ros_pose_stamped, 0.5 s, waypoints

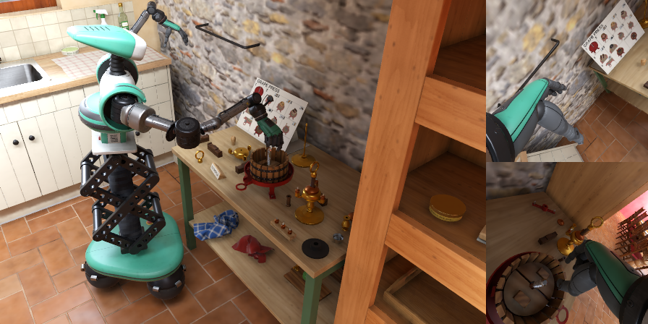R 633 -367 963, 1 2 -100, 53 -85 -1, 24, tips 15 20 125, 15 74 125, 7 44 74, -10 40 66, -22 39 60. L 377 461 1192, 0 0 -100, -100 0 0, 96, tips 15 12 123, 21 -106 124, 4 -106 125, -13 -107 122, -28 -104 102. Base. Camera 40 -1794 1889, 25 80 -55, 95 -31 -1
right_pose: {position: {x: 0.6329, y: -0.3674, z: 0.9633}, orientation: {x: -0.961, y: -0.276, z: -0.006, w: 0.009}}
right_gripper: {position: 0.0238}
right_thumb: {thumb_x: 0.0151, thumb_y: 0.0200, thumb_z: 0.1245}
right_index: {index_x: 0.0152, index_y: 0.0739, index_z: 0.1251}
right_middle: {middle_x: 0.0066, middle_y: 0.0438, middle_z: 0.0743}
right_ring: {ring_x: -0.0100, ring_y: 0.0398, ring_z: 0.0658}
right_little: {little_x: -0.0217, little_y: 0.0391, little_z: 0.0595}
left_pose: {position: {x: 0.3773, y: 0.4614, z: 1.1922}, orientation: {x: 0.707, y: -0.707, z: 0.000, w: 0.002}}
left_gripper: {position: 0.0960}
left_thumb: {thumb_x: 0.0150, thumb_y: 0.0120, thumb_z: 0.1231}
left_index: {index_x: 0.0211, index_y: -0.1057, index_z: 0.1242}
left_middle: {middle_x: 0.0040, middle_y: -0.1062, middle_z: 0.1253}
left_ring: {ring_x: -0.0126, ring_y: -0.1069, ring_z: 0.1215}
left_little: {little_x: -0.0282, little_y: -0.1044, little_z: 0.1022}
base: {forward: 0.0000, left: 0.0000, turn_left: 0.000}

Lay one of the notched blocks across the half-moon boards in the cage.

right_pose: {position: {x: 0.5551, y: -0.2594, z: 0.9483}, orientation: {x: -0.824, y: -0.565, z: 0.000, w: 0.043}}
right_gripper: {position: 0.0264}
right_thumb: {thumb_x: 0.0152, thumb_y: 0.0181, thumb_z: 0.1244}
right_index: {index_x: 0.0151, index_y: 0.0754, index_z: 0.1250}
right_middle: {middle_x: 0.0065, middle_y: 0.0439, middle_z: 0.0743}
right_ring: {ring_x: -0.0101, ring_y: 0.0398, ring_z: 0.0660}
right_little: {little_x: -0.0215, little_y: 0.0397, little_z: 0.0593}
left_pose: {position: {x: 0.3771, y: 0.4614, z: 1.1923}, orientation: {x: 0.707, y: -0.707, z: 0.000, w: 0.001}}
